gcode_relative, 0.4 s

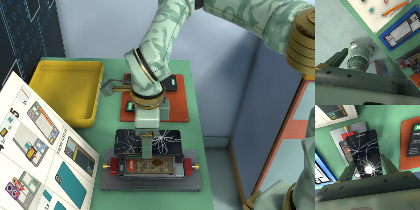R 370 -398 67, -1 1 -100, -58 -81 0, 73. L 410 -36 179, 0 0 -100, 0 -100 0, 110. Base. Camera 648 -7 612, -45 -58 -67, -81 58 4

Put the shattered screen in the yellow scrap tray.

T1 G91 G1 X-18.8 Y-82.5 Z5.9 A0.3 B-0.1 C-1.4 S61.0
